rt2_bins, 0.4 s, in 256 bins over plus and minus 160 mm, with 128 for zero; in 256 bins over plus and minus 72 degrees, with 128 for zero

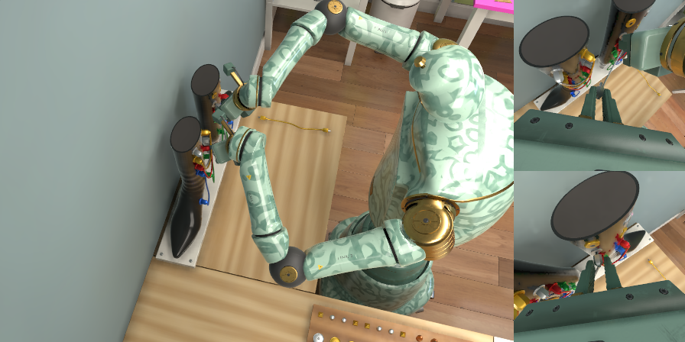R 610 -65 305, 55 -23 -80, -39 -92 -1, 18. L 558 79 348, 36 -44 -82, -77 -64 0, 12. Base. Camera 348 730 1459, 9 -47 -88, -97 -22 2

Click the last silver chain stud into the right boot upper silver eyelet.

0 119 133 125 128 128 128 213 128 128 128 128 128 128 255 128 128 128
